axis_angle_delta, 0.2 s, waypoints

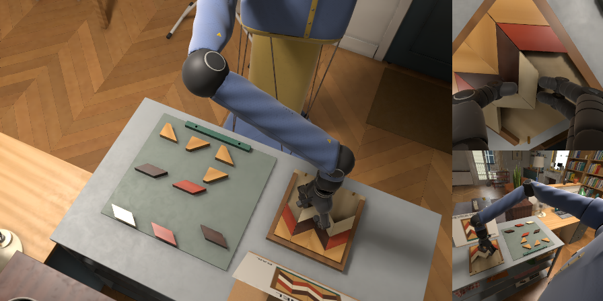R 733 167 37, 1 0 -100, -86 -51 -1, 35, tips 0 -29 158, 15 28 160, -15 28 161. Camera 1303 -52 1411, -48 -7 -88, -18 98 2

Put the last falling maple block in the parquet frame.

position: 0.0 -0.3 0.9; gripper: 3.5; thumb: 0.0 0.0 0.0; index: 0.0 0.0 0.0; middle: 0.0 0.0 -0.1
